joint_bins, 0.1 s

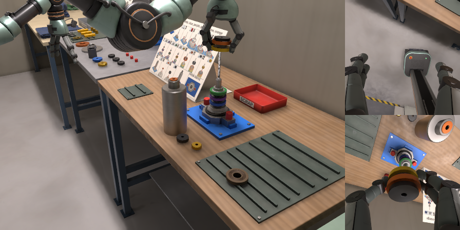R joints 39 21 77 25 -107 -103, 617 -372 285, 17 9 -98, -18 98 6, 49, tips 0 -33 145, 12 33 146, -12 34 147. L joints 10 5 105 5 -115 91, 458 259 180, 0 0 -100, 0 -100 0, 126, tips 0 75 145, 12 -74 147, -12 -74 147. Torso joints 928. Base. Camera -168 -852 550, 66 58 -48, 64 -76 -3

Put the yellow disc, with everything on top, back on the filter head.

133 125 119 127 132 109 69 128 128 128 128 128 128 128 128 128 128 128 128 128 128 128 255 128 128 128 128 128 128 128 128 128 128 128 128 128
